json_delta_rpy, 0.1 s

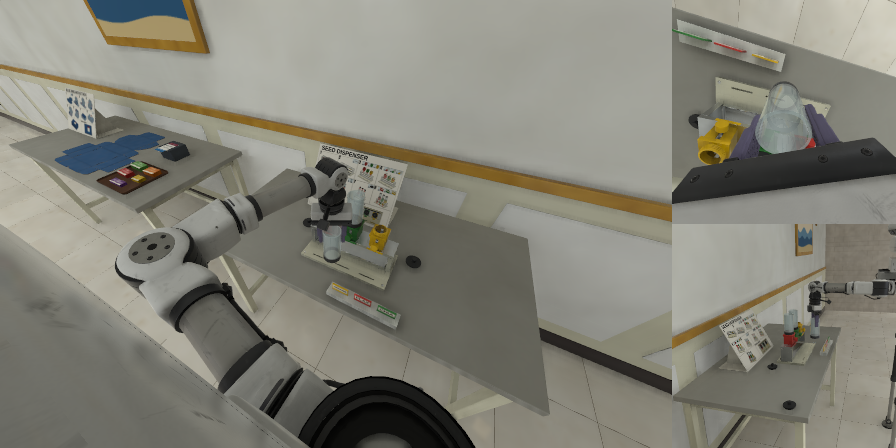R 655 266 215, 0 0 -100, -46 89 0, 57. Base. Head 27 44. Camera 243 38 721, 64 33 -69, 46 -89 0

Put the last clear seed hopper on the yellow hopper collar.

{"arm": {"position": {"x": 8.2, "y": -9.2, "z": 11.3}, "rotation": {"roll": -0.1, "pitch": -0.1, "yaw": 7.4}, "grip": 0.44}}
